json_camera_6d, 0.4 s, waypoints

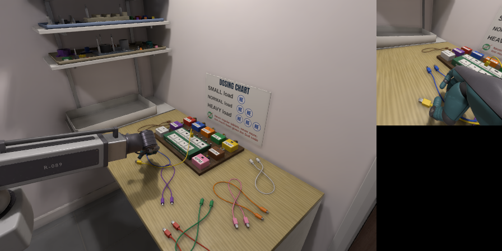R -225 145 1045, -42 71 56, 34 -45 83, 7, tips 17 29 104, 18 66 105, 6 36 87, -9 31 78, -18 32 70. Base. Camera 693, -3 -87 -49
{"arm": {"position": [-0.225, 0.145, 1.045], "rotation": [-0.842, -0.537, 0.050, 0.337, -0.451, 0.826], "gripper": 0.007, "thumb": [0.017, 0.029, 0.104], "index": [0.018, 0.066, 0.105], "middle": [0.006, 0.036, 0.087], "ring": [-0.009, 0.031, 0.078], "little": [-0.018, 0.032, 0.070]}, "base": [0.000, 0.000, 0.000]}

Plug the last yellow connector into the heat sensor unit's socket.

{"arm": {"position": [-0.226, 0.172, 1.052], "rotation": [-0.820, -0.573, -0.016, 0.312, -0.469, 0.826], "gripper": 0.008, "thumb": [0.017, 0.029, 0.104], "index": [0.017, 0.067, 0.105], "middle": [0.006, 0.036, 0.086], "ring": [-0.009, 0.031, 0.078], "little": [-0.018, 0.032, 0.069]}, "base": [-0.001, 0.000, 0.000]}
